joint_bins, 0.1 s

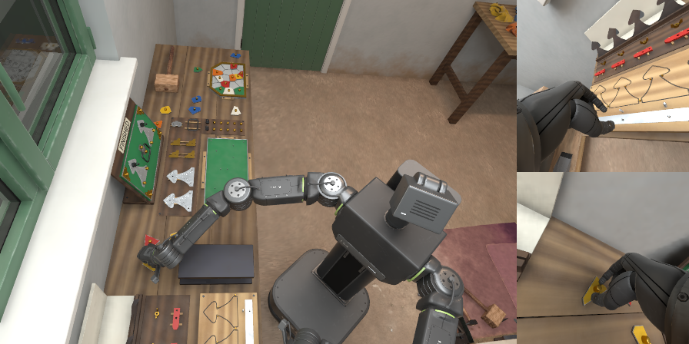R joints 77 46 -91 52 51 -69 86, 632 -497 20, 0 0 -100, 37 -93 0, 10, tips 13 24 104, 13 55 105, 5 37 62, -9 34 56, -18 33 50. L joints 91 26 -93 97 57 -71 67, 577 23 141, 0 0 -100, -98 18 0, 10, tips 13 -24 105, 13 -56 105, 5 -36 62, -8 -34 56, -18 -33 50. Torso joints 664. Base. Camera 739 -10 1251, -46 -36 -81, -73 68 11

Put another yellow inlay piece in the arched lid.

128 128 128 127 128 129 127 32 128 128 128 128 128 128 128 128 128 128 128 128 128 128 128 128 128 128 128 128 128 128 32 128 128 128 128 128 128 128 128 128 128 128 128 128 128 128 128 128 128 128
